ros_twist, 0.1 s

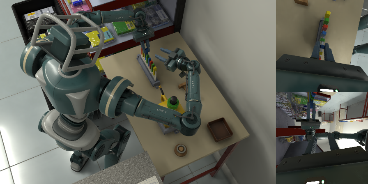R 424 -237 290, 20 94 -27, -97 15 -22, 36. L 501 -122 159, -28 -38 -88, -81 59 0, 15. Base. Camera -531 -621 1596, 46 24 -86, 49 -87 1

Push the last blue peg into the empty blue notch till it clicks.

right_twist: {linear: {x: 0.000, y: 0.000, z: 0.000}, angular: {x: 0.00, y: 0.00, z: 0.00}}
right_gripper: {position: 0.036}
left_twist: {linear: {x: 0.000, y: 0.003, z: -0.067}, angular: {x: 0.00, y: 0.00, z: 0.00}}
left_gripper: {position: 0.000}
cmd_vel: {linear: {x: 0.000, y: 0.000}, angular: {z: 0.00}}
